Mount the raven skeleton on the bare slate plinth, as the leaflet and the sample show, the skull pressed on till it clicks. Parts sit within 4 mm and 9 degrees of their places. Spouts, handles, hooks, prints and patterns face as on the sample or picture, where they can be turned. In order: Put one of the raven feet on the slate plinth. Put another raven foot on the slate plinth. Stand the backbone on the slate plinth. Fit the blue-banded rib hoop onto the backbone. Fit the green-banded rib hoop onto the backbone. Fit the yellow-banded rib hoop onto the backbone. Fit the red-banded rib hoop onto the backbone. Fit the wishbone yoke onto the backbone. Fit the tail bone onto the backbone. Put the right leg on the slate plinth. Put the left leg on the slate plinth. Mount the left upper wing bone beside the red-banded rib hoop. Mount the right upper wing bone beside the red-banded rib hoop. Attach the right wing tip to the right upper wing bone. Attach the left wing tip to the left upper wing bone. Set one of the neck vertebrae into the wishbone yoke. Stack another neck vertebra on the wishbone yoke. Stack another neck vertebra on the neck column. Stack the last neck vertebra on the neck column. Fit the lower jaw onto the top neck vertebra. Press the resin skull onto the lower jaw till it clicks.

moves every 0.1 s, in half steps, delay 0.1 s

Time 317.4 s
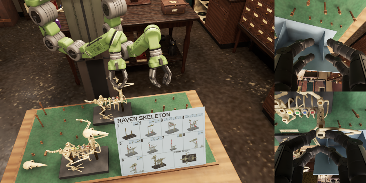C544 R464682450504593463599501514013t519487646i518516646m482505645r482495645e401659505 L521677446518588456592500538024t518520646i518480647m482480646r482520647e473671520

R497512502
R497510502
R497510502
R498510501
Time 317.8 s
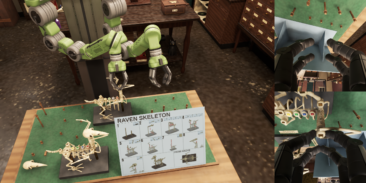C544 R464685449504593463599501514013t519487646i518516646m482505645r482495645e400661505 L521677446518588456592500538024t518520646i518480647m482480646r482520647e473671520

R497510502
R497512502
R498512504
hold
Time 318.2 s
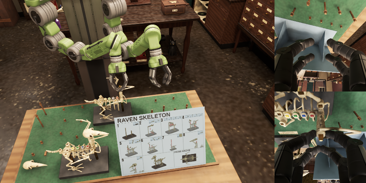C544 R464687449504593463599501514013t519487646i518516646m482505645r482495645e400662505 L521677446518588456592500538024t518520646i518480647m482480646r482520647e473671520

R497506502
hold
hold
R497502502
R497498502t500514493i500479491m500480489r500520489
